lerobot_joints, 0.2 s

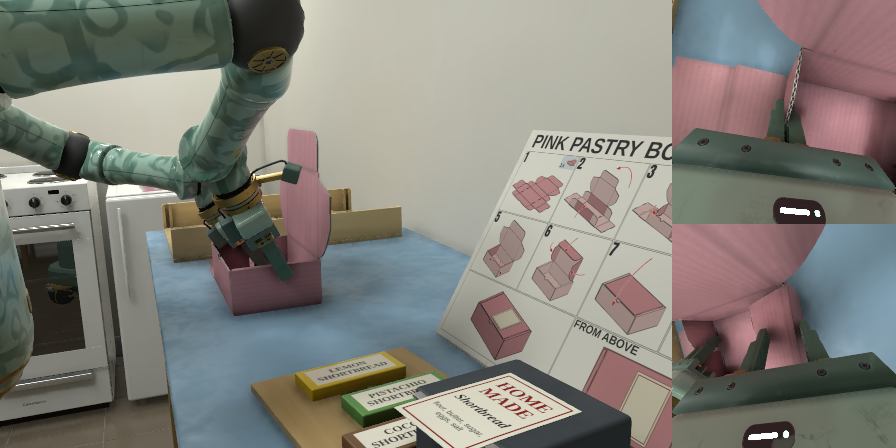R joints 106 15 -121 107 74 -67 141, 501 -22 70, 49 13 -86, -19 -95 -25, 43. L joints 64 42 -78 104 59 -77 77, 552 170 18, 53 -10 -84, -21 -98 -1, 2. Torso joints 337. Base. Camera 122 -868 317, 49 85 -20, 86 -50 -4
{"right_j1.pos": 106.3, "right_j2.pos": 15.1, "right_j3.pos": -120.8, "right_j4.pos": 107.2, "right_j5.pos": 73.8, "right_j6.pos": -67.1, "right_j7.pos": 141.3, "right_grip.pos": 39, "left_j1.pos": 64.4, "left_j2.pos": 41.8, "left_j3.pos": -78.1, "left_j4.pos": 104.0, "left_j5.pos": 59.2, "left_j6.pos": -77.4, "left_j7.pos": 77.3, "left_grip.pos": 2, "t1.pos": 337.1, "forward.pos": 0.0, "left.pos": 0.0, "turn_left.pos": 0.0}

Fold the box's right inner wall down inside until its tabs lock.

{"right_j1.pos": 106.4, "right_j2.pos": 11.2, "right_j3.pos": -122.1, "right_j4.pos": 103.7, "right_j5.pos": 78.6, "right_j6.pos": -69.9, "right_j7.pos": 139.4, "right_grip.pos": 37, "left_j1.pos": 63.8, "left_j2.pos": 41.3, "left_j3.pos": -78.5, "left_j4.pos": 103.0, "left_j5.pos": 58.0, "left_j6.pos": -76.5, "left_j7.pos": 76.8, "left_grip.pos": 0, "t1.pos": 336.5, "forward.pos": 0.0, "left.pos": 0.0, "turn_left.pos": 0.0}
